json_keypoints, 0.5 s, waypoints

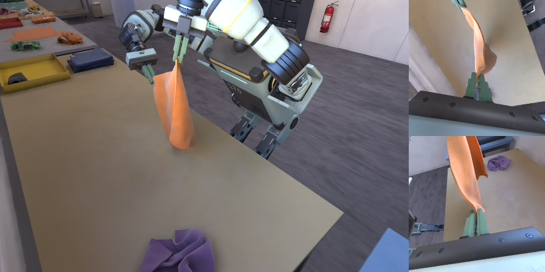R 544 -66 249, 1 79 -61, 100 -1 1, 4. L 547 143 395, 24 -14 -96, -72 64 -27, 5. Base. Camera 884 720 626, -47 -63 -61, -80 60 0
{"right": {"points": [542.3, -160.9, 321.9, 531.9, -65.5, 248.8, 555.9, -65.7, 249.1]}, "left": {"points": [518.6, 159.6, 510.2, 537.6, 151.1, 391.4, 556.0, 134.9, 398.2]}, "base": [0.0, 0.0, 0.000]}

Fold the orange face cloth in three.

{"right": {"points": [537.5, -163.6, 376.8, 527.0, -87.5, 283.7, 553.0, -87.8, 284.2]}, "left": {"points": [523.0, 175.5, 495.3, 533.9, 152.0, 377.5, 555.6, 142.1, 384.1]}, "base": [0.1, 0.3, 0.000]}
